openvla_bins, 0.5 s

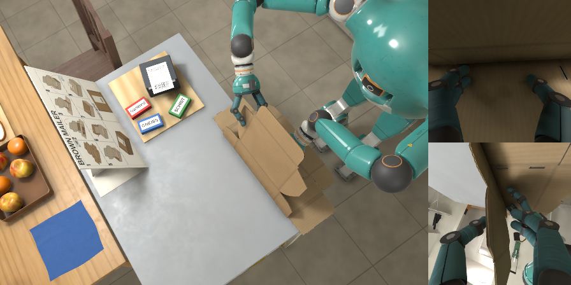R 116 -72 1202, 14 95 28, 90 -24 36, 36, tips 0 -26 145, 12 27 147, -12 27 147. L 185 84 1259, -61 64 46, -49 -77 41, 99, tips 0 57 146, 12 -60 147, -12 -60 147. Base. Camera 2018, -8 -36 -93

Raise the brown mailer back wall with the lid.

68 171 111 134 202 148 74 128 126 129 128 128 128 128 128 128 128 128 128 128 128 128 208 128 128 128 128 128 128 128 128 128 128 128 128
